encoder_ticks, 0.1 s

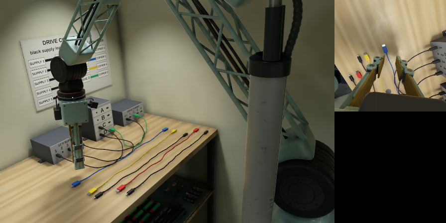R joints -31 31 108 5 37 -58, 653 387 89, 3 8 -100, 100 -9 2, 40. Torso joints 39. Base. Camera -292 537 613, 81 -46 -37, -51 -86 -5
1701,2398,3281,2104,2474,1383,40,39,0,0,2048

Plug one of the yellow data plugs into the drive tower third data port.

1693,2378,3326,2114,2476,1206,40,39,0,0,2048
